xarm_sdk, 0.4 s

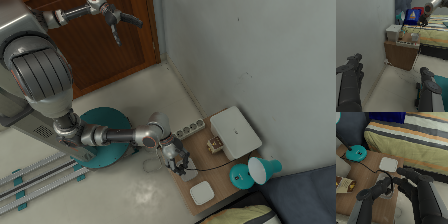R 254 -572 681, -2 -68 -74, -99 -8 10, 1, tips 0 -10 145, 23 20 146, 0 9 147, -23 20 146. L 461 98 790, 18 -89 -42, -98 -14 -12, 126, tips 0 76 145, 23 -74 147, 0 -74 147, -23 -74 147. Base. Camera 140 -690 1590, 22 36 -91, 78 -62 -5
right.set_servo_cartesian([253.7, -571.8, 680.9, 172.0, -41.9, -80.0])
right.set_gripper_position(9)
right.move_thumb(0.0, -9.8, 145.1)
right.move_index(23.0, 19.7, 146.3)
right.move_middle(0.0, 9.2, 146.7)
right.move_ring(-23.0, 20.1, 146.3)
left.set_servo_cartesian([460.9, 98.2, 789.7, -164.5, -63.9, -96.0])
left.set_gripper_position(850)
left.move_thumb(0.0, 75.8, 144.9)
left.move_index(23.0, -74.1, 146.5)
left.move_middle(0.0, -74.1, 146.5)
left.move_ring(-23.0, -74.1, 146.5)
base.move(0.0, 0.0, 0.0)

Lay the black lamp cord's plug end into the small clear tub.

right.set_servo_cartesian([266.6, -595.5, 669.3, 172.1, -41.8, -80.0])
right.set_gripper_position(0)
right.move_thumb(0.0, -7.8, 144.4)
right.move_index(23.0, 19.6, 146.3)
right.move_middle(0.0, 6.7, 145.6)
right.move_ring(-23.0, 20.0, 146.3)
left.set_servo_cartesian([460.9, 98.1, 789.6, -164.5, -63.9, -96.0])
base.move(-0.2, 0.1, 0.0)
